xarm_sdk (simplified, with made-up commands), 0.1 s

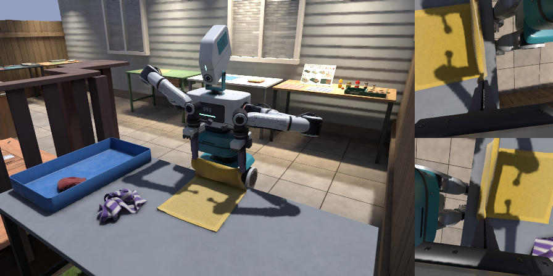R 296 24 139, -2 1 -100, 100 5 -2, 3. L 284 286 138, -12 4 -99, -99 -5 12, 4. Base. Camera 1315 779 739, -77 -52 -37, -55 83 -1
right.set_servo_cartesian([295.9, 23.7, 139.0, -178.9, -0.5, 92.6])
right.set_gripper_position(17)
left.set_servo_cartesian([284.2, 285.6, 138.3, 173.2, 2.6, -87.3])
left.set_gripper_position(24)
base.move(0.0, 0.0, 0.0)

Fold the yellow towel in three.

right.set_servo_cartesian([332.8, 25.1, 109.9, -183.5, -3.1, 93.2])
right.set_gripper_position(0)
left.set_servo_cartesian([319.4, 288.3, 109.4, 180.8, -0.1, -86.6])
left.set_gripper_position(0)
base.move(0.0, -0.1, 0.0)
